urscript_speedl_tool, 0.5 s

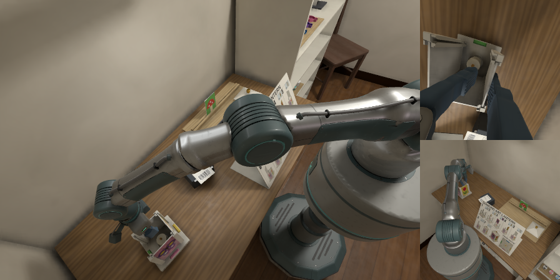R -279 697 168, 0 100 0, -72 0 70, 26. Base. Camera 823, -7 80 59, 100 9 0

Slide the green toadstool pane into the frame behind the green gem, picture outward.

speedl(in_tool([-0.001, 0.006, -0.066, 0.00, 0.00, -0.01]), a=5)
rq_move(181)
set_base([0.000, 0.000, 0.000])
